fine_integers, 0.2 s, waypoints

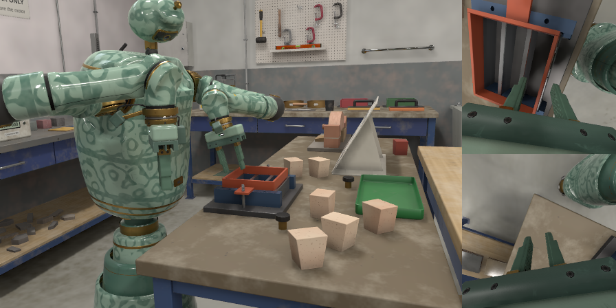R 328 -379 160, 0 1 -100, -59 81 1, 24. L 327 38 95, 26 1 -97, -97 0 -26, 43. Base. Camera 728 -1069 368, -34 92 -19, 94 34 -3
32818,-37874,15951,9706,-29876,-113,2370,32690,3795,9528,-20789,20778,-2610,4308,0,0,0

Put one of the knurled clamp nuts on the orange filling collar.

32838,-37838,15944,9703,-29867,-53,2370,39212,7609,12558,-24516,16736,-1633,5643,1,0,-2
